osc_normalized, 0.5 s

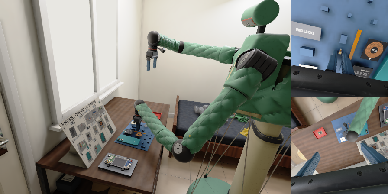R 681 81 504, 0 0 -100, 0 100 0, 110. L 725 158 19, 0 0 -100, -10 100 0, 13. Camera 262 1160 720, 36 -86 -36, -91 -41 6

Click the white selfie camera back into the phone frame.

[0.000, -0.001, 0.000, 0.000, 0.000, 0.000, -1.00, 0.000, 0.000, 0.016, 0.011, 0.005, 0.013, 1.00]
